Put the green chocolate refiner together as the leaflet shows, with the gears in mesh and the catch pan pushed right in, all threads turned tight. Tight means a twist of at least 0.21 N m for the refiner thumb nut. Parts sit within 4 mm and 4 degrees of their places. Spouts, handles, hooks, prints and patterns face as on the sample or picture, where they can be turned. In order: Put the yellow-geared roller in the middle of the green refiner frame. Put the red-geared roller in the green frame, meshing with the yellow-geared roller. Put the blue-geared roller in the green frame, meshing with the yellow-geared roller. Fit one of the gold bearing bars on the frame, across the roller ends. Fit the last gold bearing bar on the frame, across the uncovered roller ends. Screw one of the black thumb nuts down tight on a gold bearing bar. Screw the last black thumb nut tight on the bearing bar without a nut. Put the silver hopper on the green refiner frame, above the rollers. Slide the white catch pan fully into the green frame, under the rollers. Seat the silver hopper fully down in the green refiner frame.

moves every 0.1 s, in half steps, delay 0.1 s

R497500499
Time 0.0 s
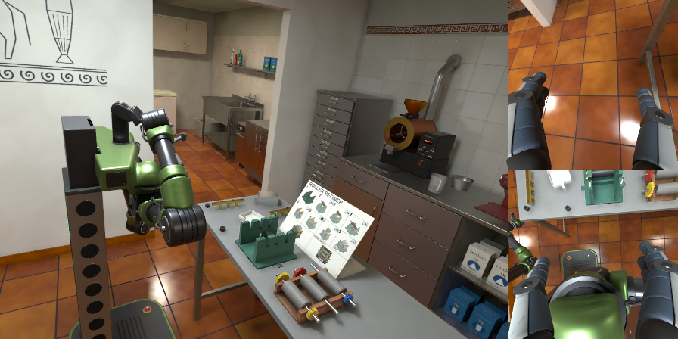C520 R438606515537590523551501414126t500425646i512574647m488574647e461610431 L437770710552568552545530416126t500575645i512426647m488426647e363730619

R497498499 L498498501
R497492499e501494502 L498492501e500494500
R496484501e501484502 L498484501e500486500
R496476501e500476500 L500476500e500476500
R496468501e500468500 L499468498e500468500
R497460499e502460499 L499460498e500460500
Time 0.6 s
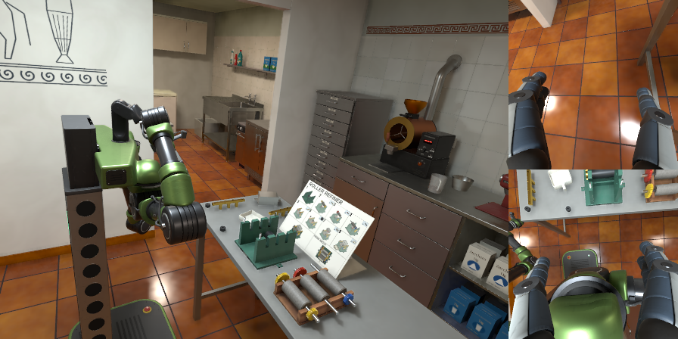C520 R438603515537590523551501414126t500425646i512574647m488574647e461608431 L437767710552568552545530416126t500575645i512426647m488426647e363728619

R497452499e503454501 L497452499e500452500
R497444499e503446501 L498444501e500448500
R496438501e501440502 L498436501e501446502
R496436501e499438503 L498434501e501446502
R496436501e501440502 L498438501e500446500
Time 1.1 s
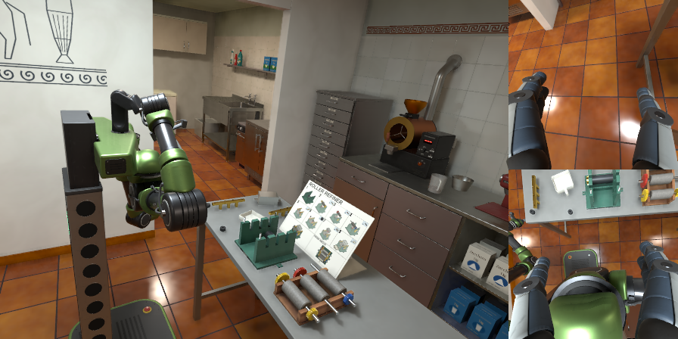C520 R438592515537590523551501414126t500425646i512574647m488574647e461598431 L437756710552568552545530416126t500575645i512426647m488426647e363719619

R497442499e501444502 L498442501e500446500
R497444499e502446499 L498444501e500446500
R497446499e502446499 L500444500e500446500
R497444499e500446500 L500444500e500446500
R496446499e500446500 L500446500e500446500
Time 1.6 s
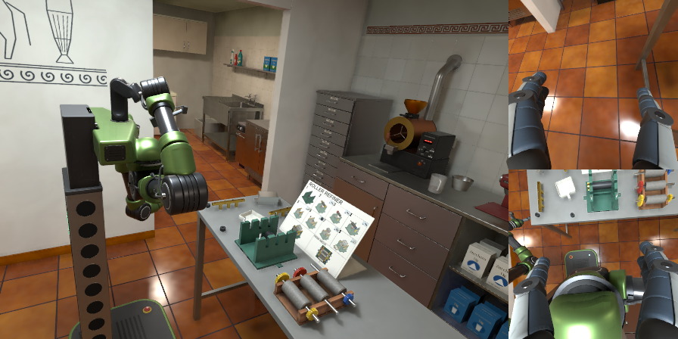C520 R438581515537590523551501414126t500425646i512574647m488574647e460587431 L437744710552568552545530416126t500575645i512426647m488426647e363708619

R496446501e500446500 L498446501e500446500
R496446501e503446501 L497446499e500446500
R498448501e503448501 L497448499e500446500
R497444499e503446501 L497444499e500446500
R497444499e500446500 L498444501e500446500
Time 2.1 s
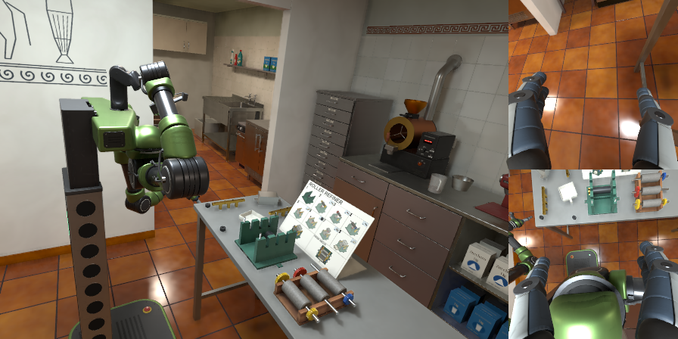C520 R438570515537590523551501414126t500425646i512574647m488574647e460576431 L437734710552568552545530416126t500575645i512426647m488426647e363697619

R496444499e500446500 L498444501e500446500
R496446499e500446500 L498446501e500446500
R496446499e503446501 L498446501e500446500
R498446501e503446501 L498446501e500446500
R498448501e503448501 L498446501e500446500
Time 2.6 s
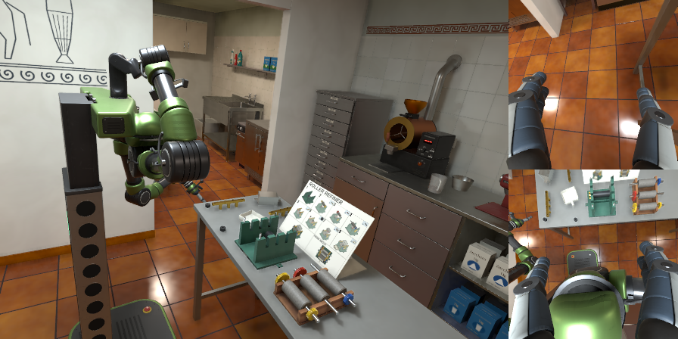C520 R438559515537590523551501414126t500425646i512574647m488574647e460565431 L437723710552568552545530416126t500575645i512426647m488426647e363686619

R498448501e502448499 L500448500e500446500
R496446499e500446500 L499448498e500446500
R496442499e500444500 L497444499e500446500
R496442499e500444500 L497444499e500446500
R496444499e503446501 L498444501e500446500
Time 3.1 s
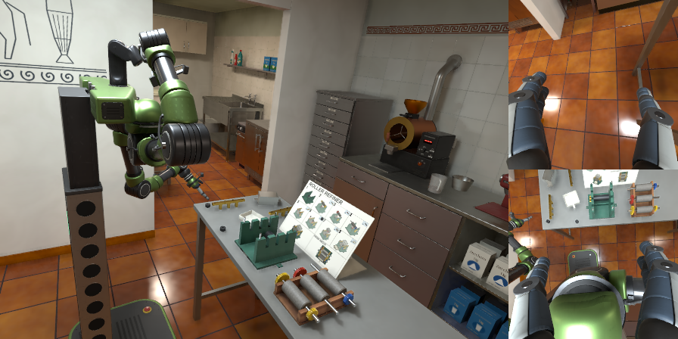C520 R438548515537590523551501414126t500425646i512574647m488574647e460554431 L437712710552568552545530416126t500575645i512426647m488426647e363675619

R496448499e503448501 L498446501e500446500
R497446499e503446501 L498444501e500446500
R498446501e503446501 L498446501e500446500
R496444499e500446500 L497444499e500446500
R496446499e499446498 L497446499e500446500
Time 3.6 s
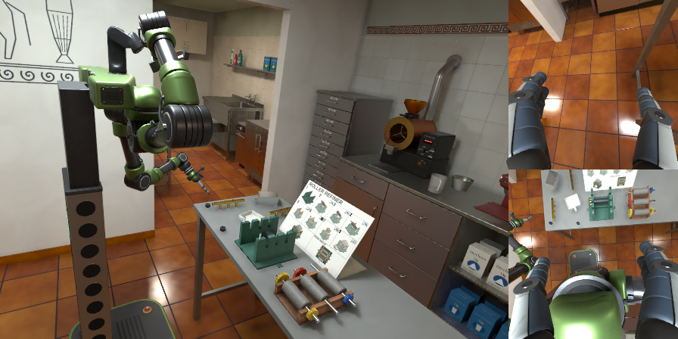C520 R438537515537590523551501414126t500425646i512574647m488574647e461543431 L437701710552568552545530416126t500575645i512426647m488426647e363664619

R496444499e500444500 L497444499e500444500
R496444499e503444501 L498444501e500444500
R496446501e503446501 L498444501e500444500
R496446501e503446501 L498444501e500444500
R498442501e501444502 L498442501e500444500
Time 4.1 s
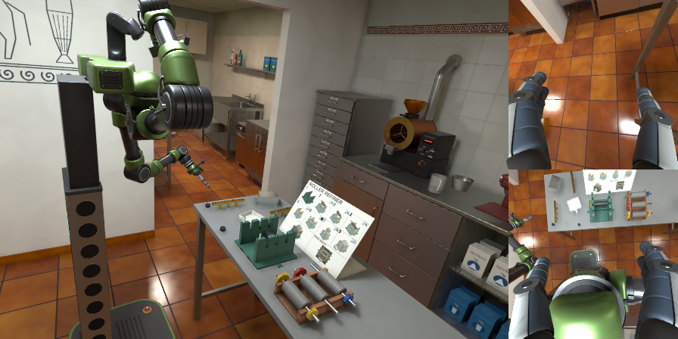C520 R438526515537590523551501414126t500425646i512574647m488574647e460532431 L437690710552568552545530416126t500575645i512426647m488426647e363653619

R497442499e500444500 L498444501e500444500
R496442499e500444500 L497442499e500444500
R496444499e500444500 L497444499e500444500
R496446499e500446500 L497444499e500444500
R496450499e502448499 L498450501e500444500
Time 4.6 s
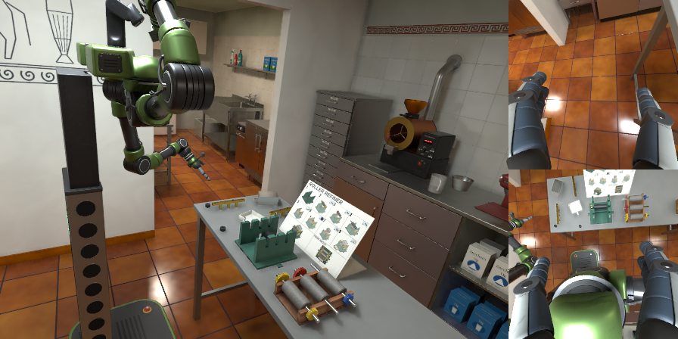C520 R438514515537590523551501414126t500425646i512574647m488574647e460520431 L437678710552568552545530416126t500575645i512426647m488426647e363642619

R496454499e504452499 L498456501e500444500
R496462499e504460499 L498464501e500452500
R496472499e502470499 L497472499e500466500
R496480499 L497480499e500480500
hold
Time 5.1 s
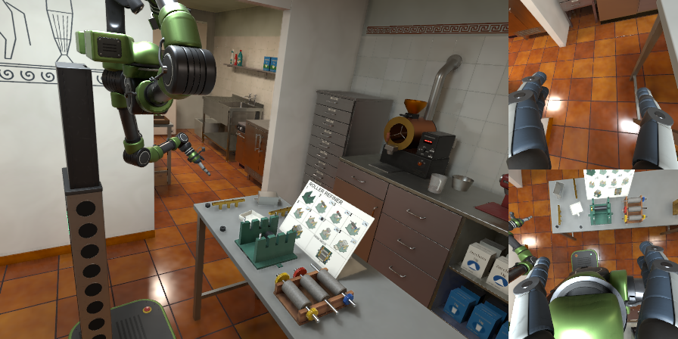C520 R438507515537590523551501414126t500425646i512574647m488574647e461511431 L437671710552568552545530416126t500575645i512426647m488426647e363631619

hold
hold
hold
L498496501
R496486499e500488500 L498486501e500488500
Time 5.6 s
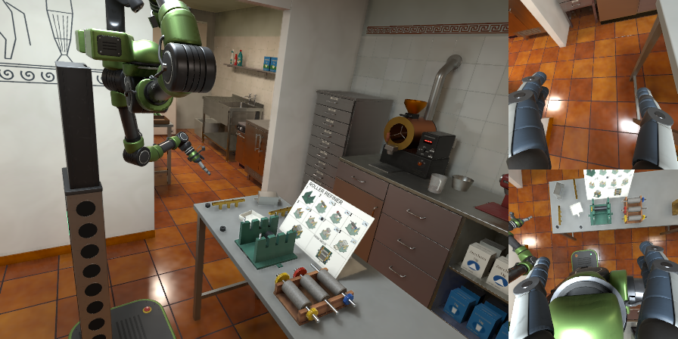C520 R438506515537590523551501414126t500425646i512574647m488574647e461510431 L437670710552568552545530416126t500575645i512426647m488426647e363630619

R496470499e500470500 L497468499e500470500
R496452499e503454501 L497452499e500454500
R496442499e503444503 L497442499e500446500
R496442499e503444503 L498442501e500444500
R496452499e503452501 L498452501e500450500
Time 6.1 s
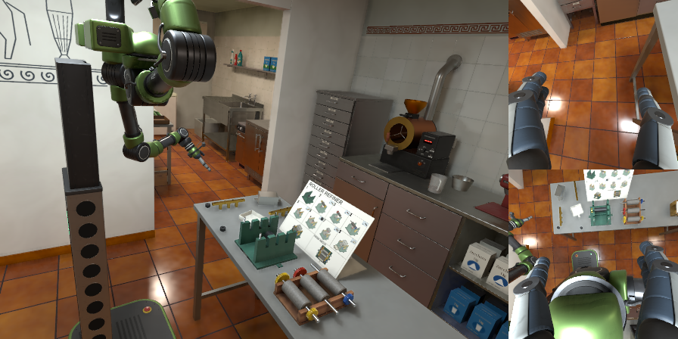C520 R438498515537590523551501414126t500425646i512574647m488574647e460504431 L437662710552568552545530416126t500575645i512426647m488426647e363624618

L498470501e500466500
hold
hold
hold
R496496499
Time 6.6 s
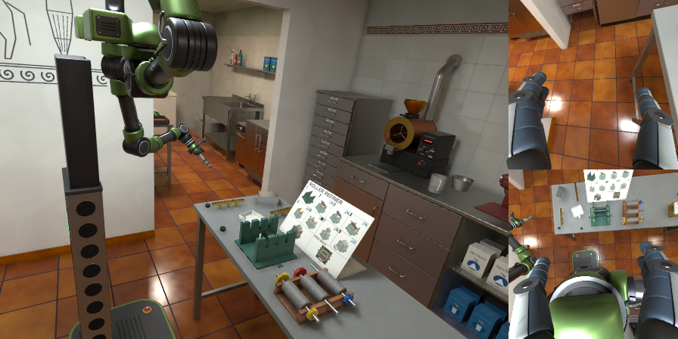C520 R438494515537590523551501414126t500425646i512574647m488574647e461498430 L438657710552568552545530416126t500575645i512426647m488426647e363618619

hold
hold
B500498499
B502493496
B504485491
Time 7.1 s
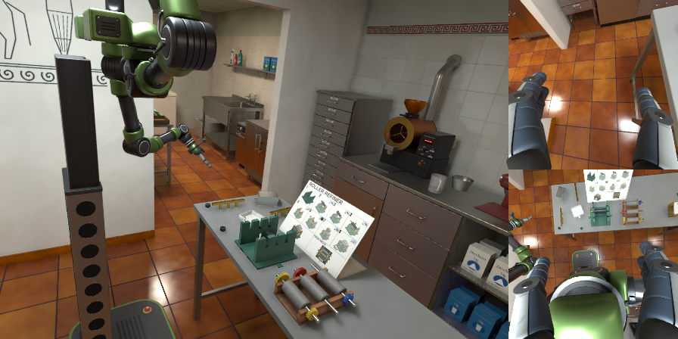C520 R438493515537590523551501414126t500425646i512574647m488574647e460498430 L438657710552568552545530416126t500575645i512426647m488426647e363618618

B505476486
B507468482
B509461479
B510455475
B510450472
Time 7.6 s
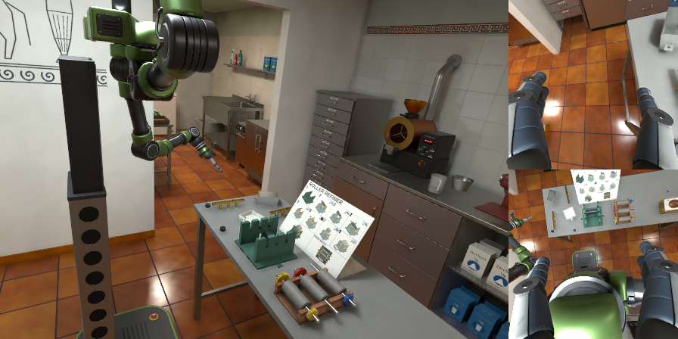C520 R447493498538590520545501411126t500425646i512574647m488574647e464498415 L460657693555568548540530413126t500575645i512426647m488426647e378618608

B511446469
B511443467
B512441466
B512439465
B512438465
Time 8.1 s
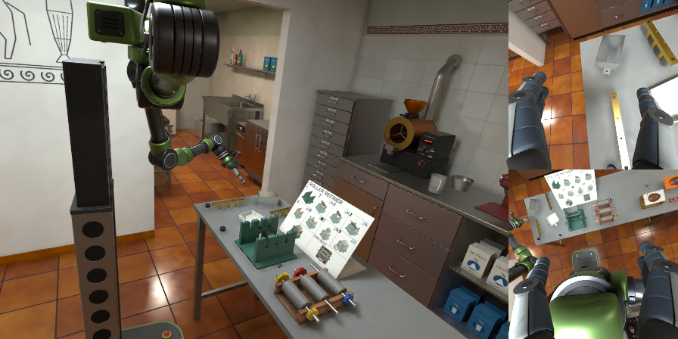C520 R462493465540590515534501406126t500425646i512574647m488574647e468498381 L499657657561568541529530409126t500575645i512426647m488426647e406618583

B512439466
B512442467
B512445468
B511449471
B510454474
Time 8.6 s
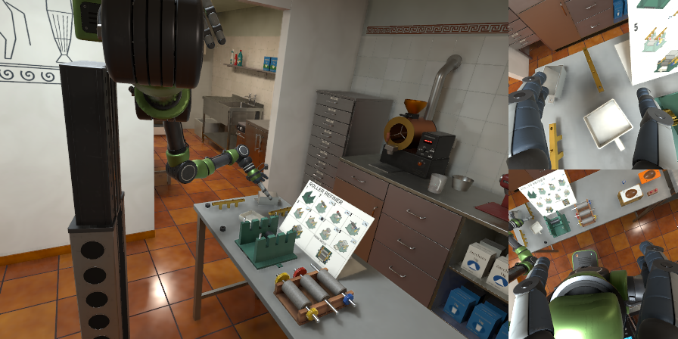C520 R474493428542590510521501402126t500425646i512574647m488574647e468498344 L534657614565568533517530406126t500575645i512426647m488426647e433618553

B508460477
R494498506 B507466480
B506473485
B505481489
B502490494
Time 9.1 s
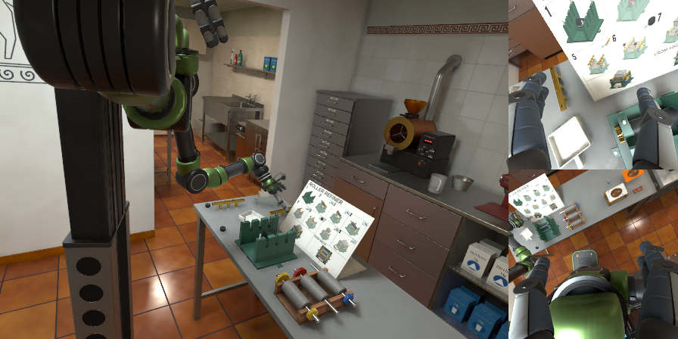C520 R478493405543590507514501401126t500425646i512574647m488574647e466497321 L552657586567568529510530405126t500575645i512426647m488426647e448618532

hold
hold
hold
hold
hold
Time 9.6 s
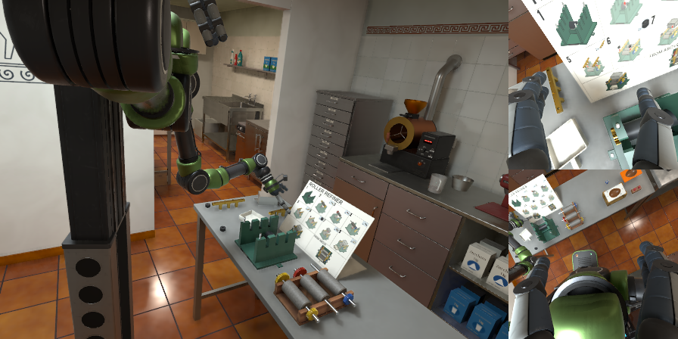C520 R477493406543590506513501401126t500425646i512574647m488574647e465497318 L553657586568568528509530405126t500575645i512426647m488426647e449618529

hold
hold
hold
hold
L495500504
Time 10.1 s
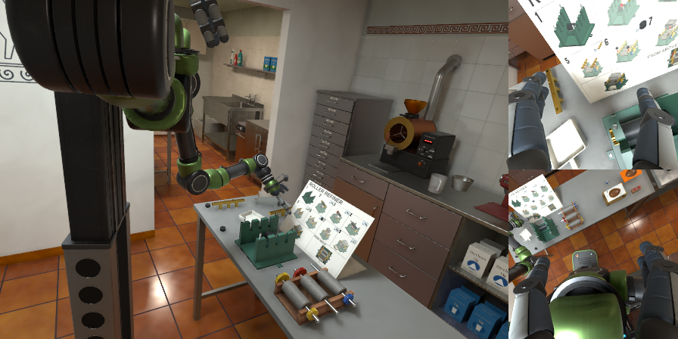C520 R478493404543590507513501401126t500425646i512574647m488574647e466498318 L554657584568568528509530405126t500575645i512426647m488426647e449618529

hold
hold
hold
L498498484501504502500t500497500i500503500m500503500
L497496463500508506500t500489500i500511500m500511500
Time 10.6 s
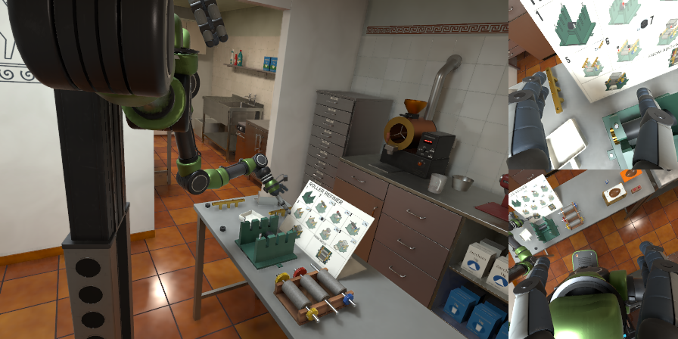C520 R478493405543590507513501401126t500425646i512574647m488574647e466498318 L553657585568568528509530405126t500575645i512426647m488426647e449618529

L495496434500514513500t500488500i500512500m500512500
L494496407502520516500t500489500i500511500m500511500
L494498383503526520500t500489500i500511500m500511500
L495500368504530522500t500489500i500511500m500511500
L496504359504530524500t500489500i500511500m500511500
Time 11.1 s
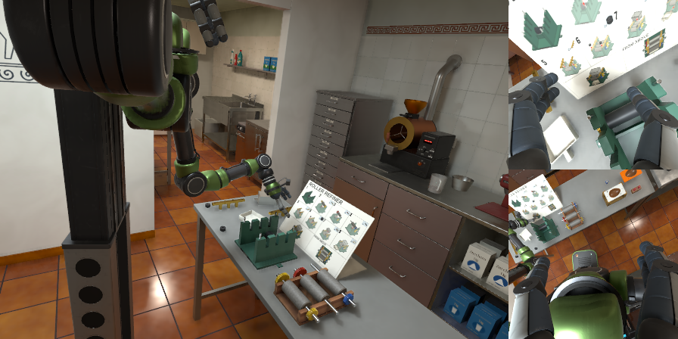C520 R477493405543590507513501401126t500425646i512574647m488574647e466498318 L553657568564574521494531405097t500558646i512444647m488444647e448618525

L496508355507532525500t500489500i500511500m500511500
L496510355507532525500t500489500i500511500m500511500
L494512355509532524500t500497500i500502500m500502500
L494516355509532524500t500485498i500511499m500511499
L494518355510532522500t500499500i500501500m500501500
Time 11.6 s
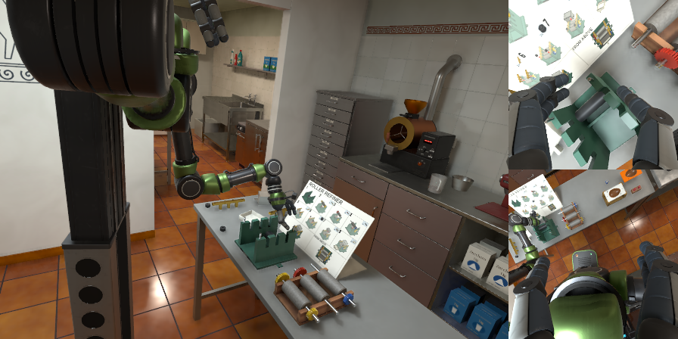C520 R478493404543590507513501401126t500425646i512574647m488574647e466498318 L552659538553584512469533411071t500544646i512457647m488457647e447619521

L494520355512532521500t500485498i500512499m500512499
L494520355512532521500t500503500i500499500m500499500
L494522355514532521500t500503500i500499500m500499500
L495522357514532521500
L495526357516532520500
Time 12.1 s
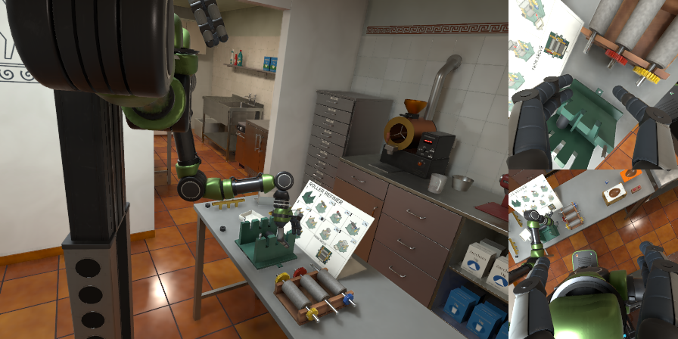C520 R478493404543590507513501401126t500425646i512574647m488574647e466498318 L551664508542590510445534424060t500539645i512462647m488462647e451618517

L495528357517530517500
L494532355517530517500
L493534358516530515500
L493534370516528514500
L494530385515526512500
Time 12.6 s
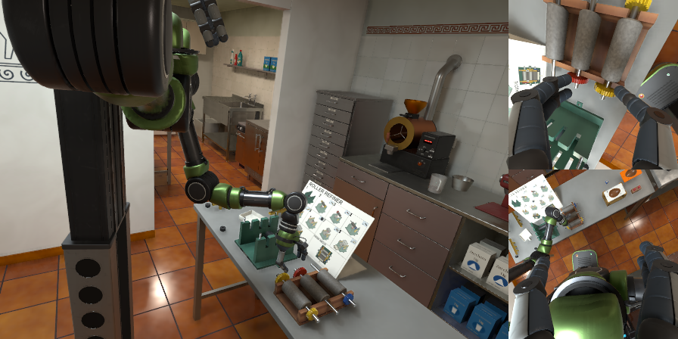C520 R478493404543590507513501401126t500425646i512574647m488574647e466498318 L551670479533593514426535442062t500540645i512461647m488461647e462616508

L495524410512520509500
L496518436508514505500
L495510463
L496504484501504502500
hold
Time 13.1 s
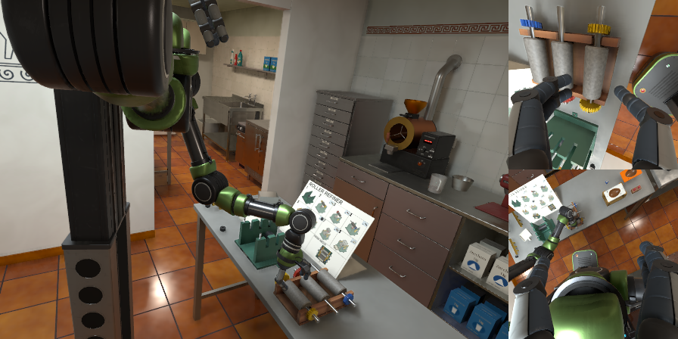C520 R478493404543590507513501401126t500425646i512574647m488574647e466497318 L550675463530594517419535454062t500540645i512461647m488461647e470612500

hold
hold
hold
hold
hold
L497496503
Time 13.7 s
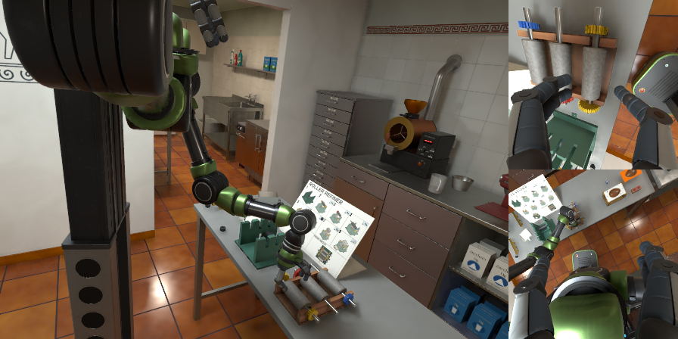C520 R478493404543590507513501401126t500425646i512574647m488574647e466498318 L550675463530594516418534454062t500540645i512461647m488461647e470611499

hold
hold
hold
hold
L501512508
L503528514
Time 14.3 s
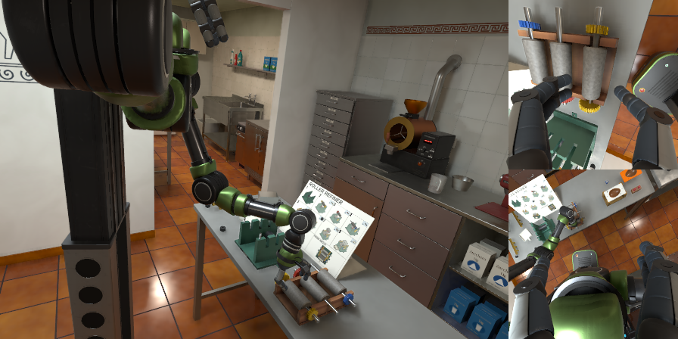C520 R478493404543590507513501401126t500425646i512574647m488574647e466497318 L550675463530594516418534454062t500540645i512461647m488461647e470611499

L508550523502500499500
L512566528
L517574528
L518574525
L515564518
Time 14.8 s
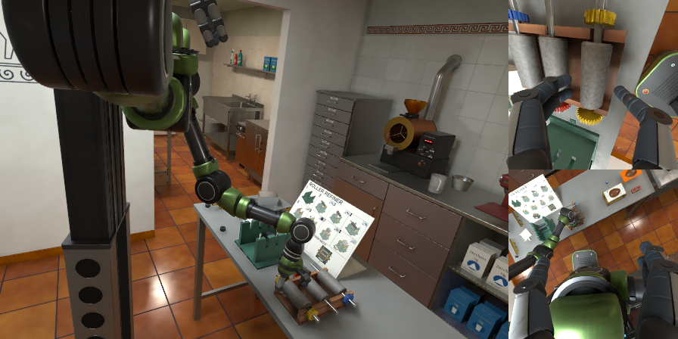C520 R478493404543590507513501401126t500425646i512574647m488574647e466497318 L553686467530594517418534454062t500540645i512461647m488461647e472610500

L511548513
L507530508
L502516506t500496500i500504500m500504500
Lt500495500i500505500m500505500
L499502503t500495500i500505500m500505500
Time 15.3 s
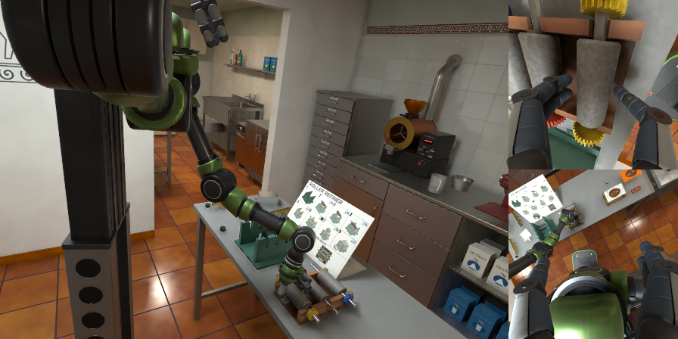C520 R478493404543590507513501401126t500425646i512574647m488574647e465498318 L555695469530594517418535454059t500538645i512463647m488463647e477608499

Lt500495500i500505500m500505500
Lt500495500i500505500m500505500
Lt500495500i500505500m500505500
Lt500501500i500505500m500505500
Lt500499500i500501500m500501500
Lt500486497i500510498m500510498
L496498501t500472490i500519494m500519494
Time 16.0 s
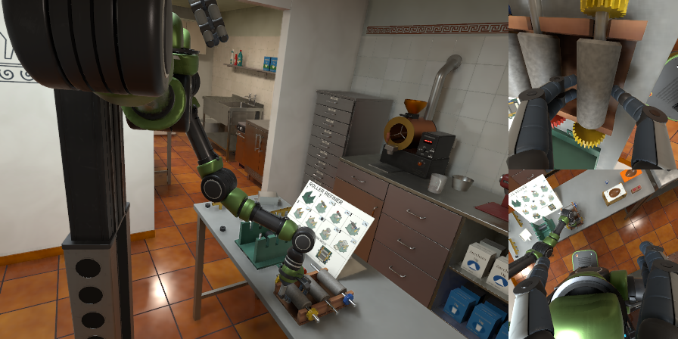C520 R478493404543590507513501401126t500425646i512574647m488574647e466498318 L555695469530594517418535454047t500533646i512470647m488470647e477608499

L496492501t500464485i500527491m500527491
L498482501t500466486
L498470501i500528490m500528490
L498458501t500467486
L498450501
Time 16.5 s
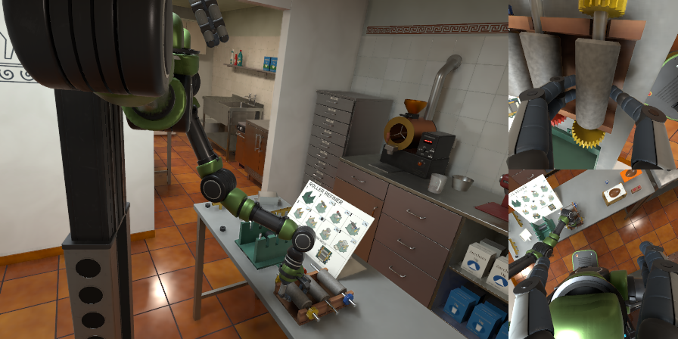C520 R478493404543590507513501401126t500425646i512574647m488574647e465497318 L555694469530594517418534454042t500529645i512471646m488471647e476608499

L498452501
L498458501
L496472501
hold
hold
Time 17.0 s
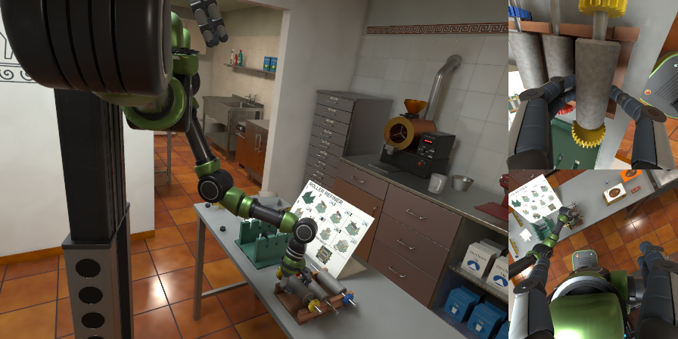C520 R478493404543590507513501401126t500425646i512574647m488574647e465497318 L555686469530594517418535454042t500529644i512471646m488471646e474610500

hold
hold
L496488506499506496500
L494478513498510494500
L491464522496518489500
L489452529494526483500
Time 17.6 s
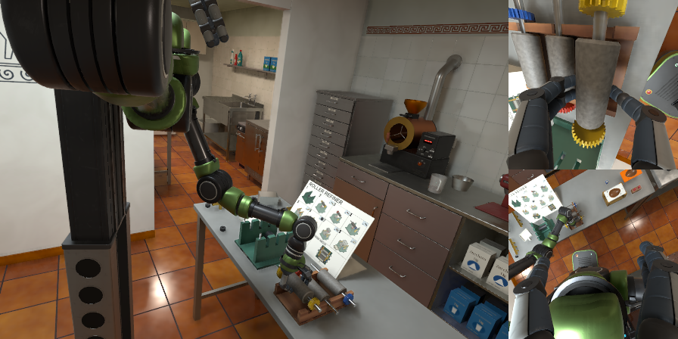C520 R478493404543590507513501401126t500425646i512574647m488574647e465498318 L555684470532594516417535456042t500529644i512471646m488471646e473610501

L485442535491534480500
L483434540491538476500
L482432545491540476500
L482432545493540475500
L482438545495542474500
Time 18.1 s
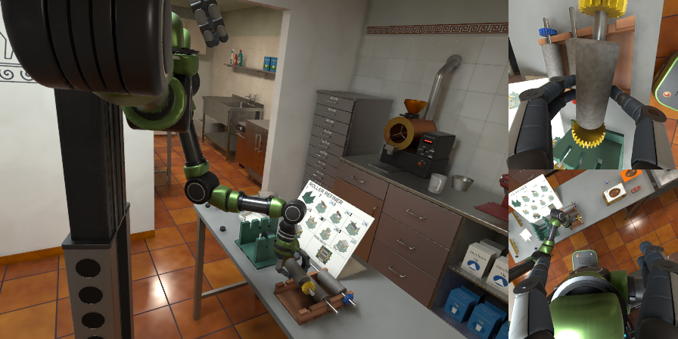C520 R478493405543590507513501401126t500425646i512574647m488574647e465498318 L553673476546589502415545473042t500529644i512471646m488471646e460616508

L484442544497542474500
L484446544497542475500
L484450544499542475500
L484454544501542474500
L484458544501544474500
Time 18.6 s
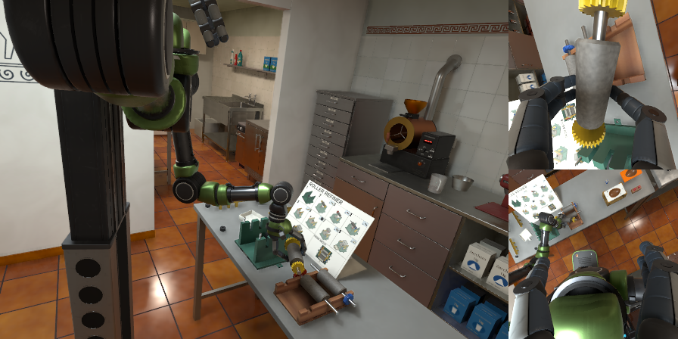C520 R478493404543590507513501401126t500425646i512574647m488574647e466498318 L551662485559579483419559496042t500529644i512471646m488471646e448619513

L484460544504544475500
L484464544506544476500
L484466544508542476500
L484470544508542476500
L486472543509542478500
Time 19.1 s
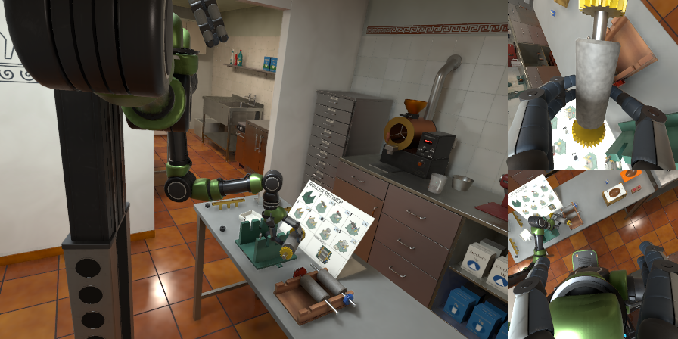C520 R478493404543590507513501401126t500425646i512574647m488574647e466498318 L548654493564569466434572521042t500529644i512471646m488471646e440620516

L487474545511542477500
L487476545513542478500
L487478545516542479500
L486480543516542479500
L485482542518542479500
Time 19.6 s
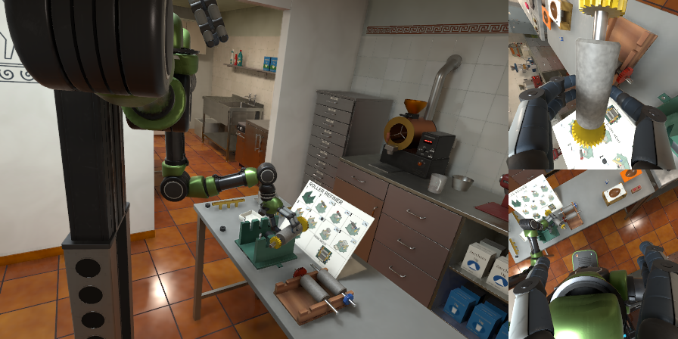C520 R478493404543590507513501401126t500425646i512574647m488574647e466498318 L546649501562562452455578544042t500529645i512471646m488471646e436620516

L485484542518542481500
L486484543521542482500
L488484543521540482500
L488486543524540483500
L488486543524540483500
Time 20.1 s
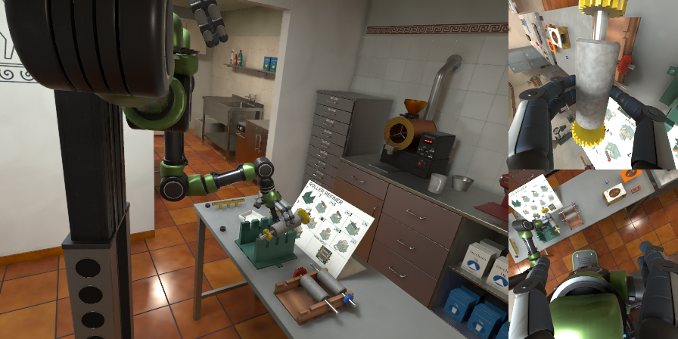C520 R478493404543590507513501401126t500425646i512574647m488574647e466498318 L544647510554562443482575563042t500529645i512471646m488471646e434620516

L488486543526540484500
L487488541527540486500
L487490541527538486500
L487492541528538488500
L487494541529538487500
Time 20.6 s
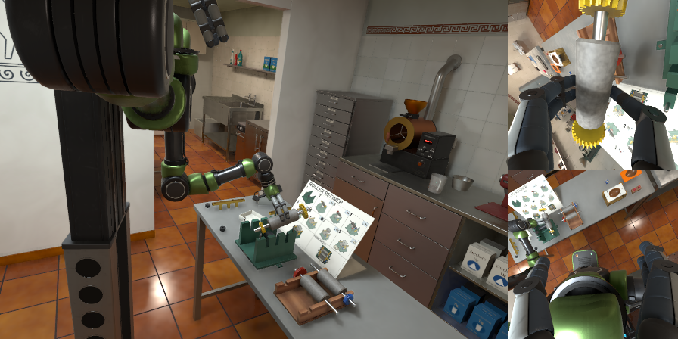C520 R478493404543590507513501401126t500425646i512574647m488574647e466498318 L542645518544567440509563577042t500529644i512471646m488471646e435620516

L486494539532538488500
L486496539533536490500
L486498539533536492500
L486502539533536492500
L488504538533534492500
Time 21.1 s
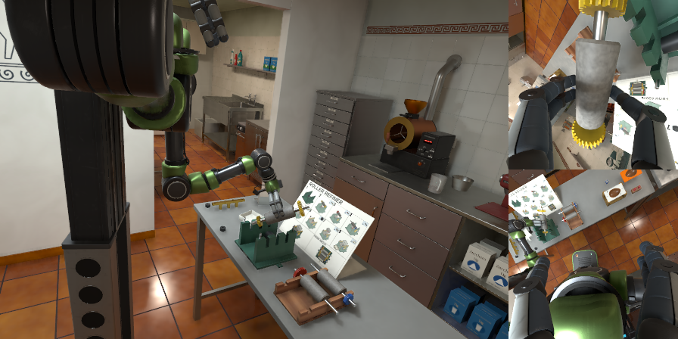C520 R478493404543590507513501401126t500425646i512574647m488574647e466498318 L539645525534577446535543583042t500529644i512471646m488471646e436620516

L488506538534534494500
L488510536537534495500
L486512537537532495500
L488516536537532497500
L488518536537532497500
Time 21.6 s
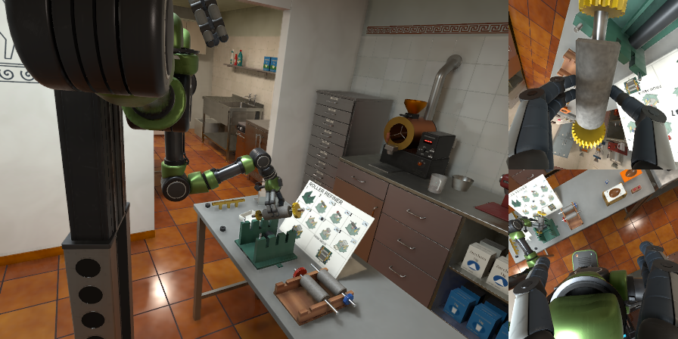C520 R478493405543590507513501401126t500425646i512574647m488574647e466498318 L537647533525587459556521580042t500529644i512471646m488471646e435620516

L488520536540530498500
L487524535540530498500
L487528535540528500500
L487532535539528503500
L487536535541528502500
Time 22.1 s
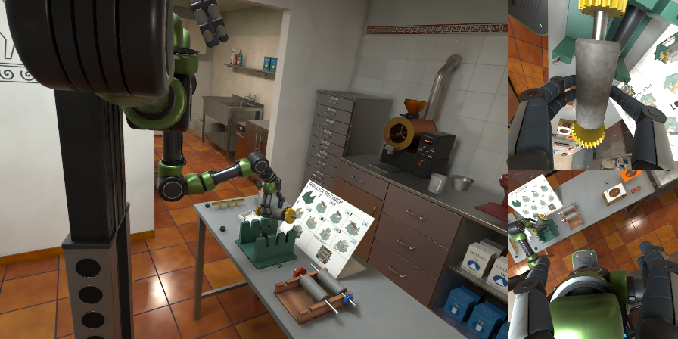C520 R478493405543590507513501401126t500425646i512574647m488574647e466498318 L535653540519596479573500569042t500529644i512471646m488471646e431620515

L487536535541528502500
L488538530537524503500
L488538526533520503500
L492538520524514502500
L492536513
